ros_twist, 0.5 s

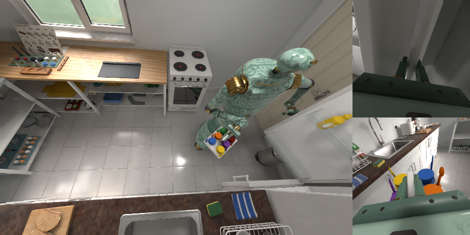R 303 -274 195, 46 -83 -31, -87 -49 1, 16. L 225 576 152, 96 -27 1, 27 96 0, 22. Base. Camera 536 -792 1081, -47 16 -87, 17 98 9

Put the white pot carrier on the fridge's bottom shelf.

right_twist: {linear: {x: 0.000, y: 0.000, z: 0.000}, angular: {x: 0.00, y: 0.00, z: 0.00}}
right_gripper: {position: 0.000}
left_twist: {linear: {x: 0.000, y: 0.008, z: 0.000}, angular: {x: -0.01, y: 0.00, z: -0.01}}
left_gripper: {position: 0.048}
cmd_vel: {linear: {x: 0.000, y: 0.000}, angular: {z: 0.000}}
